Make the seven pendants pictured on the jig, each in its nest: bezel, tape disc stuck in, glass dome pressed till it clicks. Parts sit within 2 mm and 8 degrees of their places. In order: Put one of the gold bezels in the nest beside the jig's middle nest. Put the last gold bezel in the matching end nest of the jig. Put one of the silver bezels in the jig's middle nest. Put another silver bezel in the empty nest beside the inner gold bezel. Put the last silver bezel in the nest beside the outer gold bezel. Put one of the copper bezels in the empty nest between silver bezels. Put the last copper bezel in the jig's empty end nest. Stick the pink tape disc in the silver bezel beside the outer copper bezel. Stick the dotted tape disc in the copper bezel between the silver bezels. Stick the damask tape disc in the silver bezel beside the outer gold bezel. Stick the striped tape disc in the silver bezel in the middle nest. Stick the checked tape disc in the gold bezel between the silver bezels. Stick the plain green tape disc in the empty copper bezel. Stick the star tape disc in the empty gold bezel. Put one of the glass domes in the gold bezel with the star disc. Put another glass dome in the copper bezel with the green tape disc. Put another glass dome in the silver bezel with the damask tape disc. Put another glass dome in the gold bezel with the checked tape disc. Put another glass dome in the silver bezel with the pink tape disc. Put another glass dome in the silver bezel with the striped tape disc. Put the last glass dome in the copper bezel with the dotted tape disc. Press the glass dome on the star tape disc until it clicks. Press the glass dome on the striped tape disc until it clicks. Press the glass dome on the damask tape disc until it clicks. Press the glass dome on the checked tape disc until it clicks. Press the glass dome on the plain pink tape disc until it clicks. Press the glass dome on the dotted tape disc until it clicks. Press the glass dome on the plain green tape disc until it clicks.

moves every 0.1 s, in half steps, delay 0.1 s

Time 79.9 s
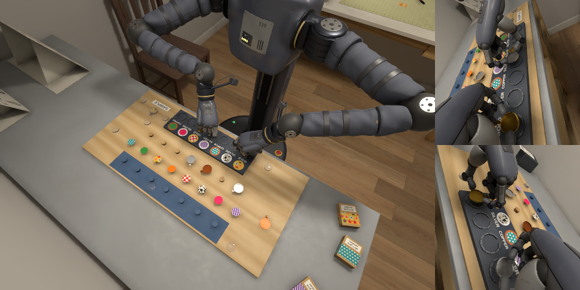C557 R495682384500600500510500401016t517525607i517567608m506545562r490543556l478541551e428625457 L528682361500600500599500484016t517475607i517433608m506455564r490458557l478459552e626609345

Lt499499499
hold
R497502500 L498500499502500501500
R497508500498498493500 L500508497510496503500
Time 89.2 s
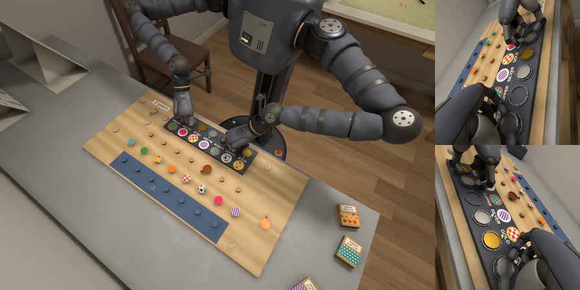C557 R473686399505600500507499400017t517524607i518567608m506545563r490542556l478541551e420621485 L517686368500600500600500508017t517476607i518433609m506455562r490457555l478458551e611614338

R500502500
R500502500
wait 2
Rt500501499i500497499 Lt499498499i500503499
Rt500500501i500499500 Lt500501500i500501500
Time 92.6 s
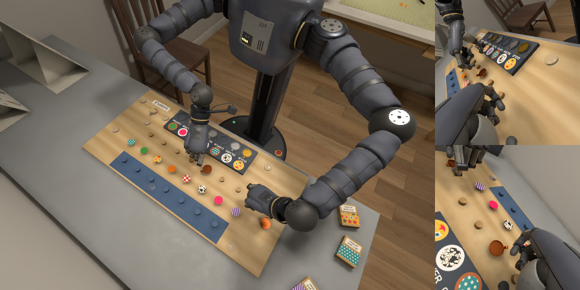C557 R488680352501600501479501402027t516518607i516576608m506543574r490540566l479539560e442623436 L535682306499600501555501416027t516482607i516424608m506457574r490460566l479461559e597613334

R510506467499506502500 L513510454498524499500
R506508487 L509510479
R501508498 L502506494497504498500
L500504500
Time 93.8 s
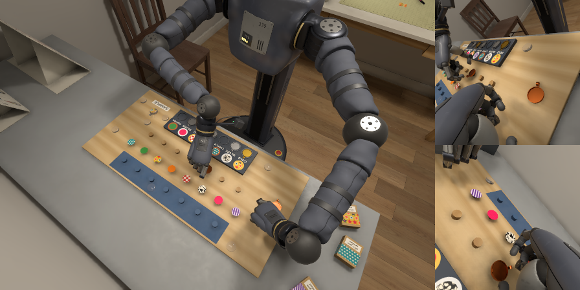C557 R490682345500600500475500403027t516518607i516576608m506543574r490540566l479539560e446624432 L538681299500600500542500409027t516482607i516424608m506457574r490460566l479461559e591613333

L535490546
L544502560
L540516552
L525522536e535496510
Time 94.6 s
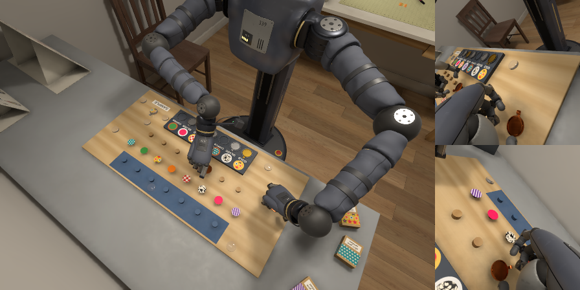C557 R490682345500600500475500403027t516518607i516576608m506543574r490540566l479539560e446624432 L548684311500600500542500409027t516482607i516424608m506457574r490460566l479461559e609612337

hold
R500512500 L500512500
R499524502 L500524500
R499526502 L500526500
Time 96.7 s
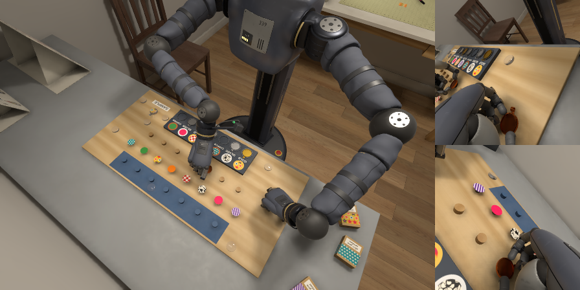C557 R490687345500600500475500403016t517524607i517567608m506543572r490540564l479539557e447626433 L548689311500600500542500409016t517476607i517433608m506457572r490460564l479461557e607614337

R500488500m500500497r500500497l501500497 L499480502i501506498m500500497r500500497l501499498
R500480500m500500497 L498472499m500500497l501499498
R500478503m500500497r500500497 L499470502501498498500m500500497r500500497l500500498
R497484510500498500500m500500497r500500497l500500498 L495476509501490498500m500500497r500500497l500500498
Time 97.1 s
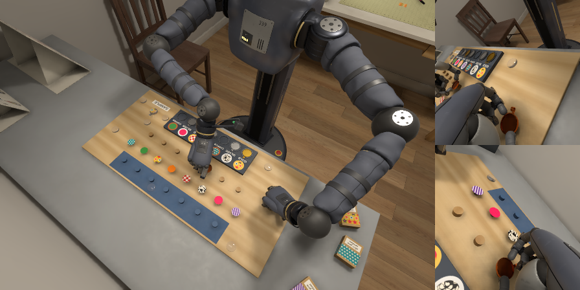C557 R490684345500600500475500403016t517524607i517567609m506543569r490540561l479539555e447625433 L548685311500600500542500409016t517476607i517433608m506457569r490460561l479460555e608613337

R492490517500496500500 L489484517500478500500t500498498i501504498m500500497l500500498
R486492530500494500500m500500497r500501498l500501498 L480490532500458500500t500499498m500499498r500499499l500499499
R481494543500490500500e461488536 L471494546500442500500t500499499m500499500r499498500l500499500
R477496551500486500500 L468496556500430500500m500500501l500499501e563482527
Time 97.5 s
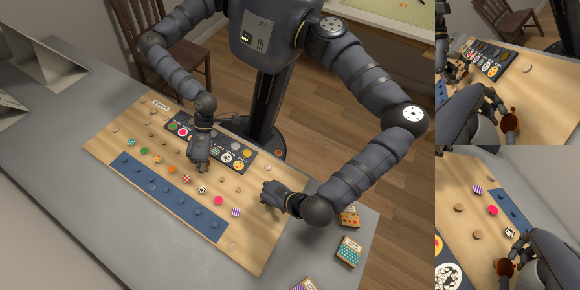C557 R487682351500600500480500402016t517524607i517567609m506543565r491540558l479540552e441623438 L544682317501600500566500425017t517476607i517433608m506456565r490459559l479460553e617611340

R475496554500486500500i501493497m500501498r499501499l500501499 L466496559500426500500t500498499m500500502
R476496553501488498500 L464496558499426502500m500500501
R477496551501488498500 L466496555499428502500t500497498i501505498m500500499
R480498545500488500500m500501499r500501499l500501499 L469496549502436501500t500496498i501506498m500500498r500499498l500500499
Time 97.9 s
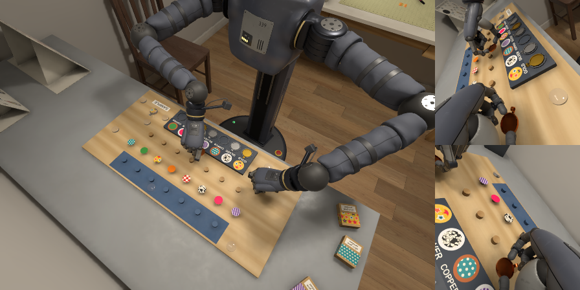C557 R482681363500600500490500401016t517524607i517567609m506544563r490541557l479541552e432622448 L536681330501600499595499470017t517476607i518433608m506456567r490458559l478459554e628608346

R482498539500490500500 L474496543502446501500m500500497l500499498
R483498535500492500500e479488537 L476498540502450501500r500499498
R483498535500492500500t499504498r500502499 L476498537500450500500m500499498r500499498
R484498536500490500500 L475498539500450500500
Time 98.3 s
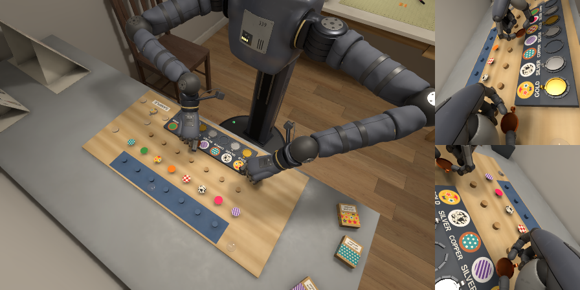C557 R479680371500600500497500400017t517524607i517567609m506545562r490542556l478542551e427620457 L531680338500600500600500508016t518476607i518433608m506456564r490457557l478458552e630607347

R484498536501490498500 L477500538500450500500
R483496538501490498500 L473498540500446500500
R480498541500490500500 L471498543500440500500
R480500545500490500500 L467498548499434502500
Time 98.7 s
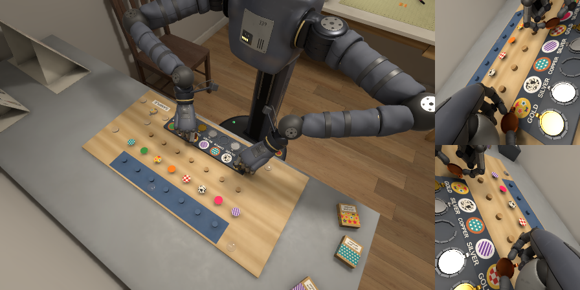C557 R475680379500600500505500400017t517524607i517567609m506545562r490543556l478542551e423619466 L525680348501600501589499546017t518476607i518433608m506455563r490457556l478458552e623610343

R477500551502488501500 L463498553499430502500
R475500554502486501500 L462498554500426500500
R475500554500486500500e484480562 L461498556500424500500
R475500554501488498500 L462500557498424499500
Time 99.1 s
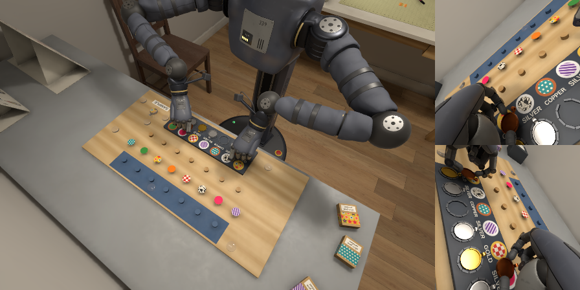C557 R470680390499600500514500401017t517524607i517567609m506545562r490543556l478542551e420616479 L517680359499600500553500585017t518476607i518433608m506455563r490457556l478458552e598619335

R475500554501488498500 L464502558500424497500e329552503
R477500551500486500500 L464502558500426497500e334530516
R479502549500486500500 L464502555500430497500e339474520
R482502542500490500500 L471502546500440497500e365446523
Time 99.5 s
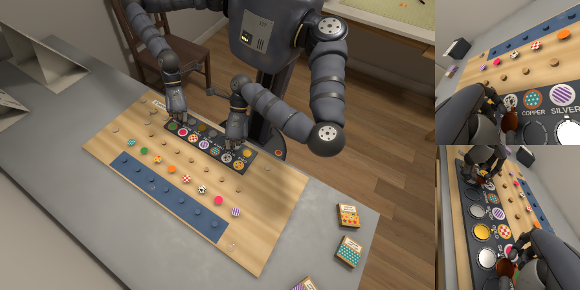C557 R465680402500600500524500403017t517524607i517567609m506545562r490543556l478542551e418613492 L510680372499600500501500600017t518476607i518433608m506455563r490457556l478458552e563624338

R486504530501494498500 L482502529500458497500e413456520
R493508515501496498500 L490506515501476498500e457480512
R499508504 L498508503t499498499l500500499e479484507
R503508500 L500508500t499499499i500504498m500500501r500501500l501500500e490488503
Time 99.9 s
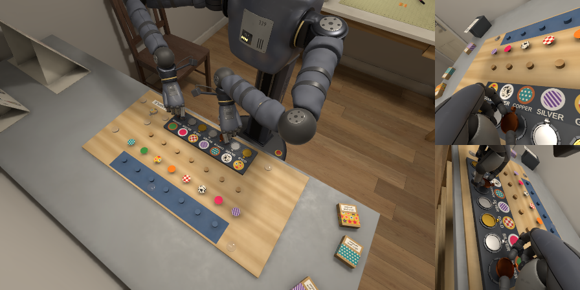C557 R463681406500600500527500404017t517524607i517567609m506545562r490543556l478542551e419613497 L507681376500600500480500598017t518476607i518433608m506455563r490457556l478458551e550617341

L500504500500500500500m500501502r500501502l501501502
Lm500501503r500501503
Lm500501503r500501503l500501502
hold
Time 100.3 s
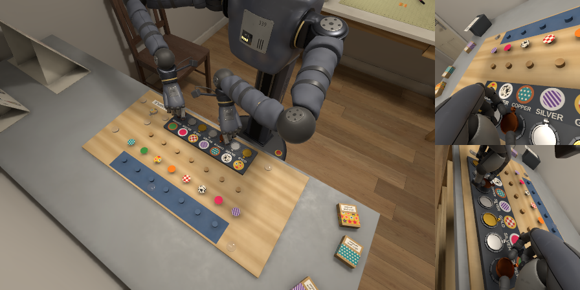C557 R463682406500600500527500404017t517524607i517567609m506545562r490543556l478542551e419613497 L507682376500600500480500598016t517476607i517433608m506456566r490458559l478459553e550617341

hold
hold
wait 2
R501508498 L502508501e497496500
R500516497499498502500 L503516500500502500500e493490502
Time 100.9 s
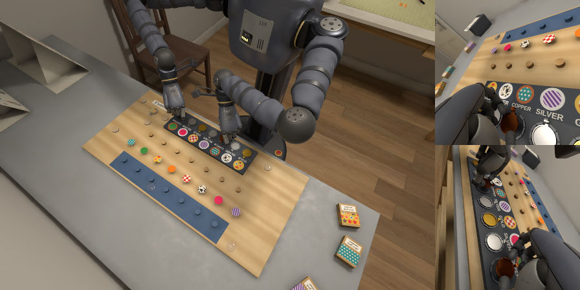C557 R463682406500600500527500404017t517524607i517567609m506545562r490543556l478542551e419613497 L507682376500600500480500598016t517476607i517433608m506456567r490459560l478460554e549616341

R498518499 L500516500e494492501
R499514502 L500512500500502500500e493490502
R502508501 L500508500e494488501
R500506500 L500504500e494488501
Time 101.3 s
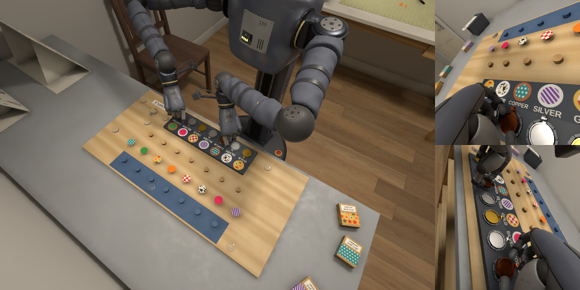C557 R463685406500600500528500404017t517524607i517567609m506545562r490543556l478542551e419615496 L507685376500600500482500598016t517476607i517433608m506456567r490459560l478460554e548614341

L500502500e494488501
hold
hold
hold
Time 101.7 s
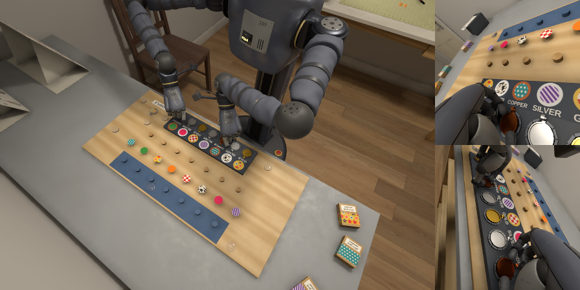C557 R463686406500600500528500404017t517524607i517567609m506545562r490543556l478542551e419615496 L507686376500600500482500598016t517476607i517433608m506456567r490459560l478460554e547613341

Rt500502499i501496498 Lt500500499i501502499
Rt501500500i500499500 Lt500501500i500501500
Rt500498500i500502500 Lt500502500i500498500
Rt499497500i499503500 Lt499503500i499497500
Rt499495500i499505500 Lt499504500i499493500m500500502r500500501l500500501
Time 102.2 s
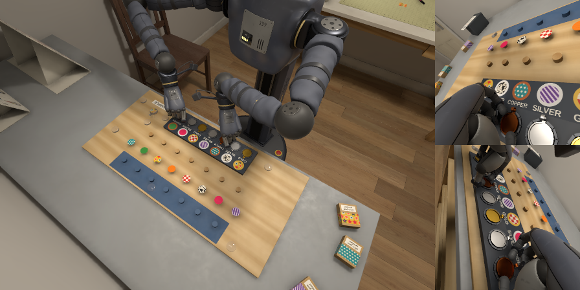C557 R463686406500600500528500404018t517523607i517567608m506545562r490543556l478542551e419615496 L507686376500600500482500598018t517477607i517432608m506456567r490459560l478460554e547613341

Ri499507500m500499503r500499502l500499501 Lm500500504r500501503l501501502
Rt500498499i499507499m500499506r500496504l501497503 Lt500501500m500500505r500501505l501501504
Rt500500499i500504499r500499505l500499504 Lm500500505l501501504
R500496500i500500499m500500506r500499503l500499503 L502496501
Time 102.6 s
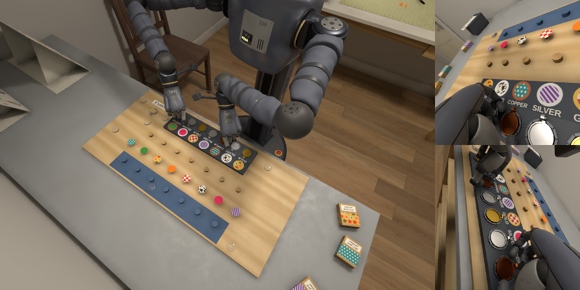C557 R463686406500600500528500404025t516519607i516574608m506544565r490542557l478541552e419615496 L507686376500600500482500598024t516481607i516426608m506456571r490460562l479460556e547613341

R502486501m500500506r500500506l500501504 L502486501r500500502l500500502e497484500
R502480504l501499504 L500480490m500500501e498462499
R501480508496502499500m500500503r500499505l501499504 L497482475e512460492
R505480517492502497500r500500502 L495484445500502500500e535464485
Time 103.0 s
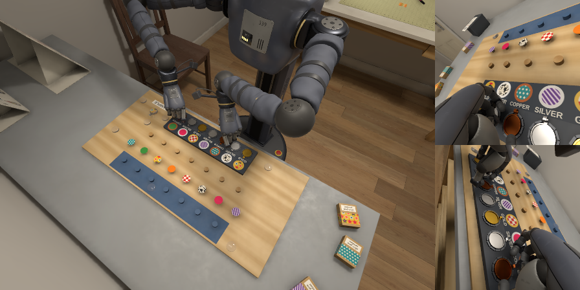C557 R463683406500600499528499404025t516519606i516574607m506544573r490540565l479540558e419614498 L507683375500600499482501598024t516480607i516426608m506456574r490460566l479461559e548607341

R504480527487504494500 L494488414500504500500e556466478
R505480535481504495500 L492492391500506500500
R507478539481506495500 L490494380500506500500
R507478539481506495500 L490494374500506500500
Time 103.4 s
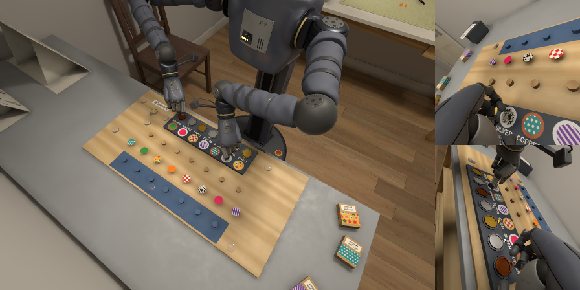C557 R464679412503599488525488404024t516520606i516574607m506544574r490540566l479539559e421614512 L505681355500600500485500599024t516480607i516426608m506456574r490460566l479461559e562601336

R505482539479506494500 L490496374500506500500
R506484538479504494500 L490498377499506502500
R506486538481504495500 L491500383497506500500
R505492529484504498500 L492502404498506499500
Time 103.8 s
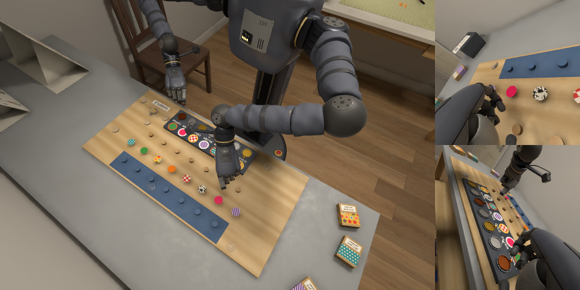C557 R466674420506596473520472406024t516520606i516574607m506544574r490540566l479539559e427614528 L503680328500600500489500599024t516480607i516426608m506456574r490460566l479461559e572600334

R502498520490504497500 L494506437
R501504511496502499500 L496508466499502502500
R500508503 L497510488
R500506500
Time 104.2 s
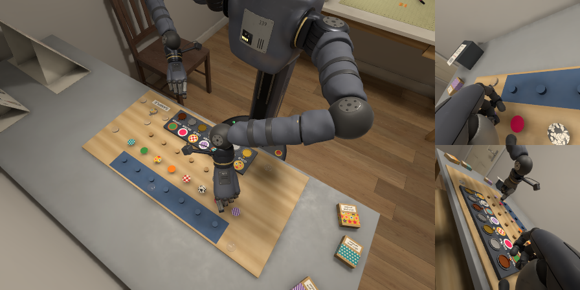C557 R466674423506594467517466408024t516520606i516574607m506544574r490540566l479539559e429614532 L502681316501600500492500600024t516480607i516426608m506456574r490460566l479461559e574601333

hold
L502500501
hold
hold
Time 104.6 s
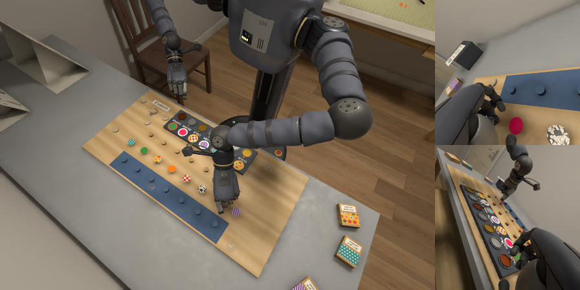C557 R466675423506594467518466408024t516520606i516574607m506544574r490540566l479539559e429614532 L502682316500600499492501600024t516480607i516426608m506456574r490460566l479461559e574601333

Rt504502501i500503502m500500502
Rt525515504i500519508m499499515r500499505l500500502
Rt545535497i502540507m497528546r498509535l500499513
Rt546553483i507557493m497581544r494551554l492521540 L500500500
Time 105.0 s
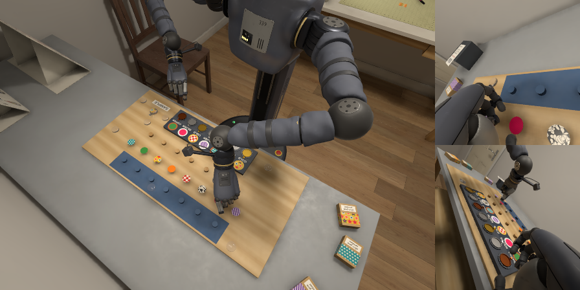C557 R466675423506594467518466408022t541533611i516594616m505545594r490539576l479538563e429614532 L502682316500600499492501600024t516480607i516426608m506456574r490460566l479461559e574601333

Rt525562469i507546485m499602514r493595532l482564537
Rt499553467i508524487m501578486r495589501l478581511
Rt488533478i505509492r498556477l485560489
Rt490513491i503502498m500507495r499520485l496523487
